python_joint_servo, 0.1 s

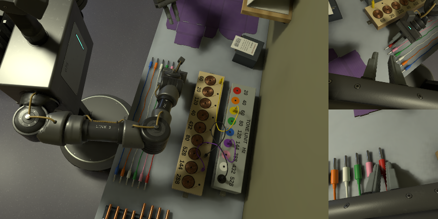R joints 82 3 -106 88 -30 -8 89, 507 157 16, 11 66 -74, 99 -17 0, 12. L joints 106 75 -94 128 -54 10 95, 477 300 213, 39 -55 -74, -82 -57 0, 22. Torso joints 670. Base. Camera 495 -482 1138, -3 36 -93, 100 8 0
right.servo_j([1.438, 0.059, -1.855, 1.541, -0.528, -0.146, 1.545])
right.gripper.move(0.012)
left.servo_j([1.851, 1.302, -1.634, 2.228, -0.943, 0.166, 1.661])
left.gripper.move(0.022)
torso.move(0.670)
base.move(0.000, 0.000, 0.000)

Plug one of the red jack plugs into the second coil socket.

right.servo_j([1.441, 0.057, -1.854, 1.541, -0.534, -0.147, 1.549])
right.gripper.move(0.000)
left.servo_j([1.851, 1.302, -1.634, 2.227, -0.943, 0.167, 1.660])
